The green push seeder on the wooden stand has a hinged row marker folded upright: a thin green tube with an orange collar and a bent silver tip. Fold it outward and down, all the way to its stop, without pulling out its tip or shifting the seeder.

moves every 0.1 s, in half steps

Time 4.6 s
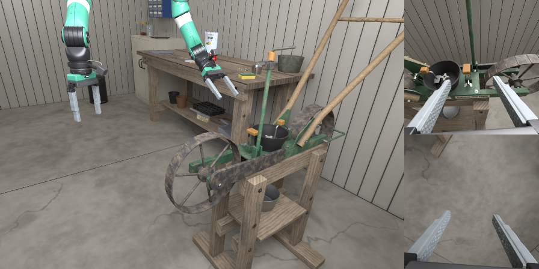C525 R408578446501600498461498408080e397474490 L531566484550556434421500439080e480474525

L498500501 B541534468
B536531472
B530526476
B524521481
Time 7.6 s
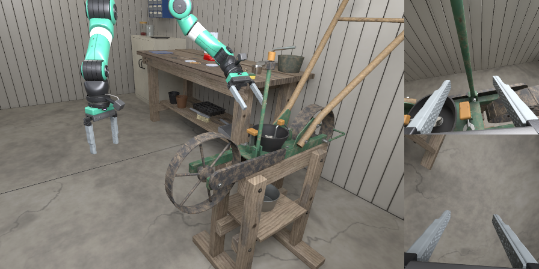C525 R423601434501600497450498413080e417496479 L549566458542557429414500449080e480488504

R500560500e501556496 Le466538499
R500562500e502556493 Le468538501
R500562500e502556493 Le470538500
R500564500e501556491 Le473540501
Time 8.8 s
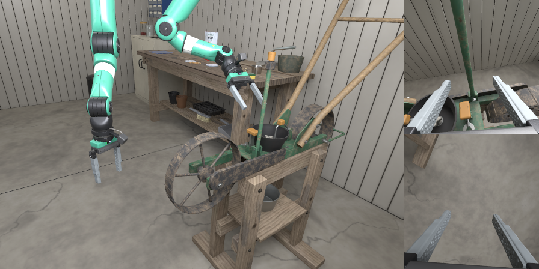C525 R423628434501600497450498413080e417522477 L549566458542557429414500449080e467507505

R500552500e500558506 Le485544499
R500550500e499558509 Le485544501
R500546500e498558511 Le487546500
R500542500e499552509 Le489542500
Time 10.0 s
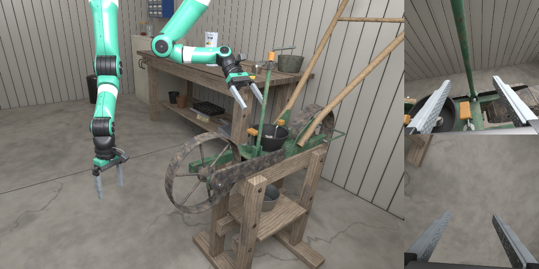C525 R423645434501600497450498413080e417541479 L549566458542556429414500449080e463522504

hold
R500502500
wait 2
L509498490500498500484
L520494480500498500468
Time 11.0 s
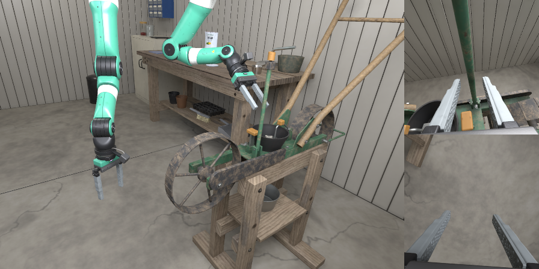C525 R423645434501600498450498413080e417542479 L554565453543557430415500448042e474528523

L518488472
L512492481
L507496489500500500500
hold
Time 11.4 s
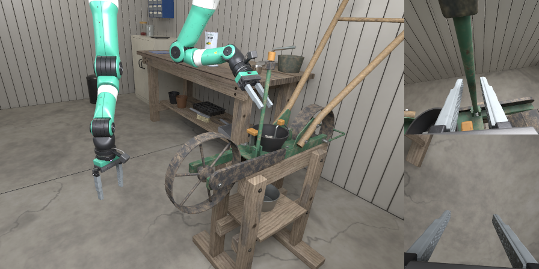C525 R423645434501600497450498413080e417542479 L557563448544556430415500447032e480530526

hold
L500500500500500500468
hold
hold
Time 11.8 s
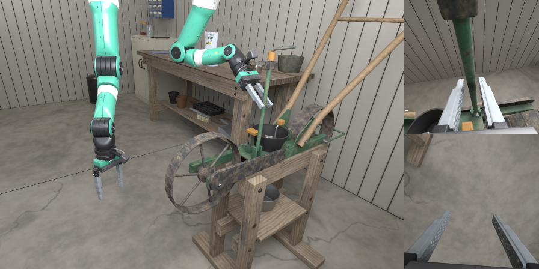C525 R423645434501600497450498413080e417542479 L557563448543556430415500447019e480530526

hold
hold
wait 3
L506502492
L515502482498500501500
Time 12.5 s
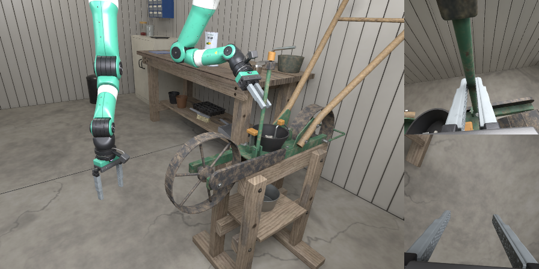C525 R423645434501600497450498413080e417542479 L557563448543556430415500447014e480530526

L527504463496500499500
L543508442494500500500
L559518422492500501500
L566530411492500503500
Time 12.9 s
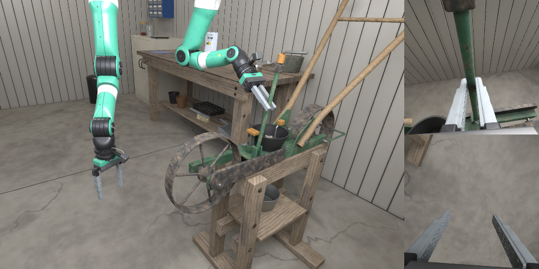C525 R422645434501600498450498413080e417542479 L561563442543555429415499448014e488534525

L567542408496500506500
L566554411496502508500
L562566417498502511500
L557578422499502515500
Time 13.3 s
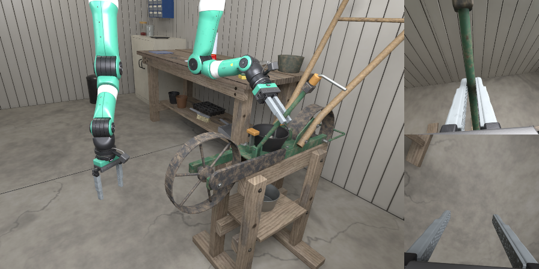C525 R423645434501600497450498413080e417542479 L570570429541555427415495448014e501540515

L552588431502502518500
L546596439504500524500
L540604450507498527500
L532610459509498531500
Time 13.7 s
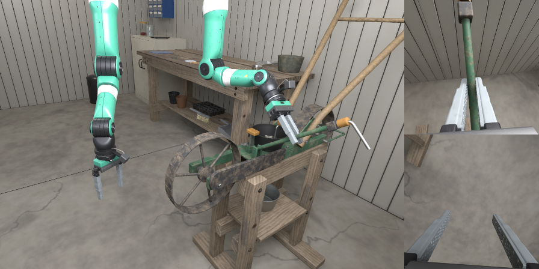C525 R423645434501600497450498413080e417542479 L578583418533560427415487450014e513542505

L523616470510494535500
L516620479513492536500
L510624492516490539500
L501626502520488539500
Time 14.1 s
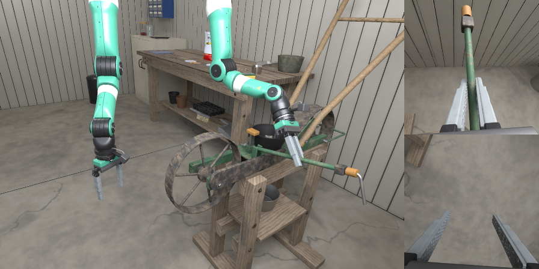C525 R423645433501600497450498413080e417542479 L581600413523569432419475447014e523542495

L495622515525486540500
L489614523526484537500
L485602529527486533500
L484588533525486527500
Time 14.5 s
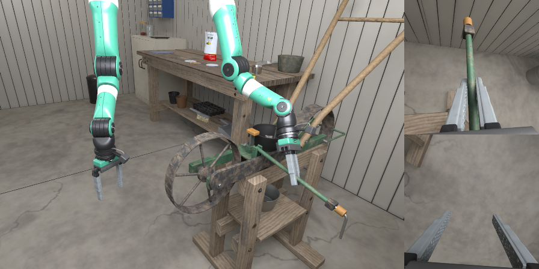C525 R423645433501600497450498413080e417542479 L580617413511581442428466439014e533538486

L484572533523488522500
L484558533521490516500
L487544530517492511500
L489532527513494506500
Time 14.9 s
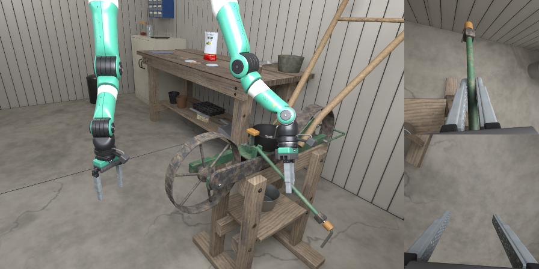C525 R423645433501600497450498413080e417542479 L578626416505587451434466433014e540534480

L492524524
hold
L494514519
hold
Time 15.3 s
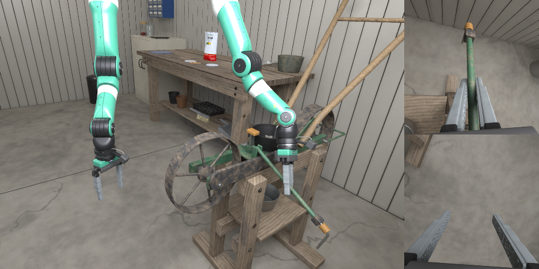C525 R423645433501600497450498413080e417542479 L578627417505588453434467432014e541533478

hold
L494514519505496502500
L495516521
hold
L494514519
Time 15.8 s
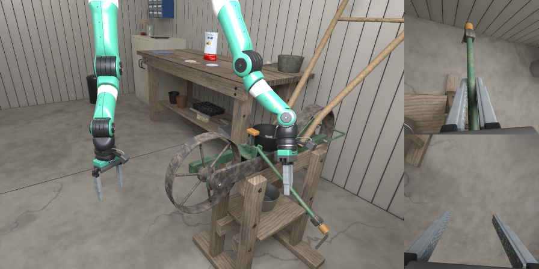C525 R423645433501600497450498413080e417542479 L577628417504588453435467432014e542533478

L494512519504496501500
hold
hold
hold
L497504516502498499522
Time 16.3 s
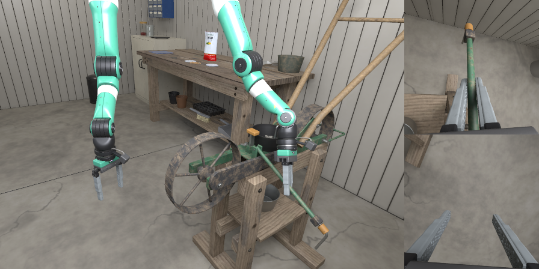C525 R423645433501600497450498413080e417542479 L577628417504588454435467432014e542533478

L500500513499498498530
L500498513
hold
hold
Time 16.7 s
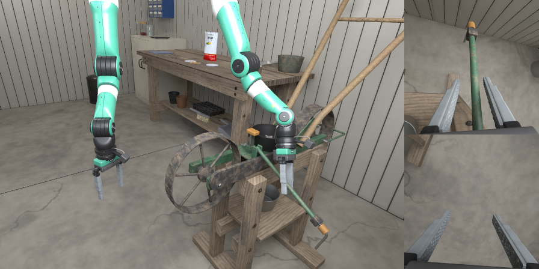C525 R423645434501600498450498413080e417542479 L577628419505588453435467431044e540534480

L502496495500498500512
L505484502500500500500
L509466507500500500516
L513442512
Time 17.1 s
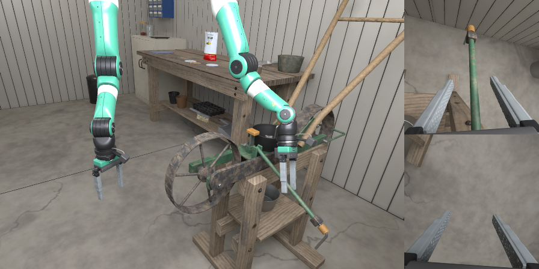C525 R423645434501600497450498413080e417542479 L578626419505588453435467431070e539535481

L513424519500500500510
L509416525
L504414528
L498418530
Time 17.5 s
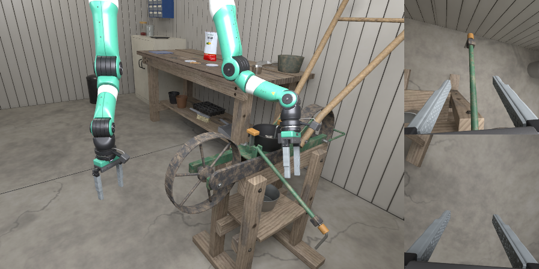C525 R423645434501600498450498413080e417542479 L580612423506588453435468431080e533539488

L495426527
L495442523
L495458517
L497474510
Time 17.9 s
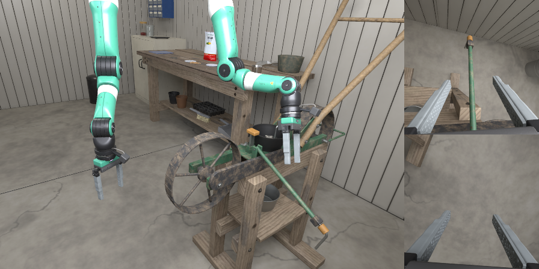C525 R423645434501600498450498413080e417542479 L579602426506588453435468431080e529540492

hold
hold
hold
hold
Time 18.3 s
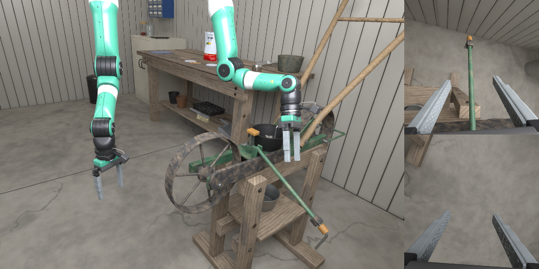C525 R423645434501600497450498413080e417542479 L579601427505588453435467431080e528540492

hold
hold
hold
hold
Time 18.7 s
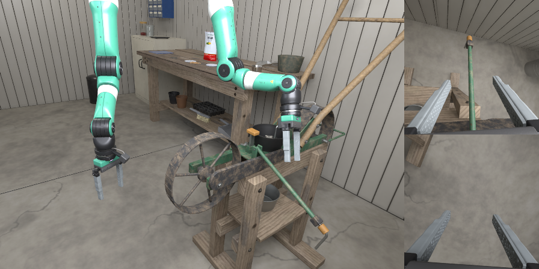C525 R423645434501600497450498413080e417542479 L579601427505588453435467431080e528540492

hold
hold
hold
hold
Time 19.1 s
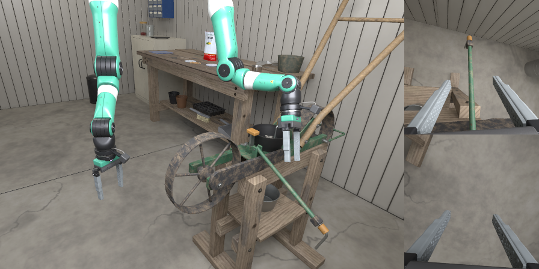C525 R423645434501600497450498413080e417542479 L579601427505588453435467431080e528540492

done
